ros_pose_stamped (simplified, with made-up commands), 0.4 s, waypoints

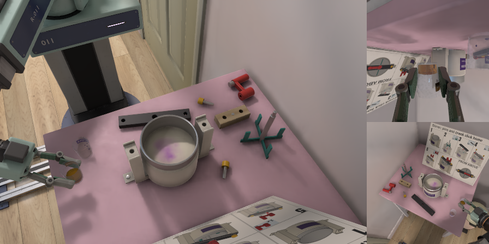R 571 -99 891, 44 79 -43, -88 47 -4, 35. Camera 892 12 1479, -49 24 -84, 41 91 3
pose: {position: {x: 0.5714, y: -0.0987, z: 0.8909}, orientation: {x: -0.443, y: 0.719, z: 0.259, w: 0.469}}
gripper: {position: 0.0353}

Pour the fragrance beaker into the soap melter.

pose: {position: {x: 0.5881, y: -0.0296, z: 0.9766}, orientation: {x: -0.566, y: 0.626, z: 0.215, w: 0.491}}
gripper: {position: 0.0316}
